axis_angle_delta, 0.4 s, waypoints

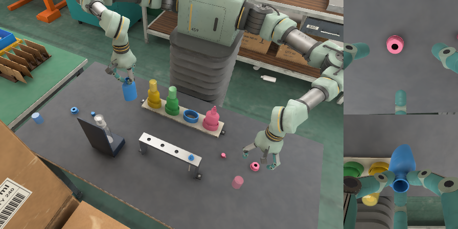R 475 -188 225, -1 -1 -100, -49 -87 1, 18, tips 0 -17 145, 14 9 145, -15 8 145. L 492 410 91, -1 -1 -100, 47 -88 0, 90, tips 0 53 147, 46 -27 147, -46 -26 147. Base. Camera 1012 274 861, -56 -26 -79, -44 90 1

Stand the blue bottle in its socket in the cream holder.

right position: -1.8 14.8 6.8; rotation: 0.01 -0.02 -1.00 29.0; gripper: 0.3; thumb: 0.0 0.8 -0.4; index: -1.0 -0.6 -0.5; middle: 1.0 -0.6 -0.5
left position: -0.1 2.0 -3.1; rotation: 0.58 -0.24 0.78 0.7; gripper: 9.1; thumb: 0.0 0.1 0.0; index: 0.0 0.0 0.0; middle: 0.0 0.0 0.0
base: 0.0 0.0 0.0
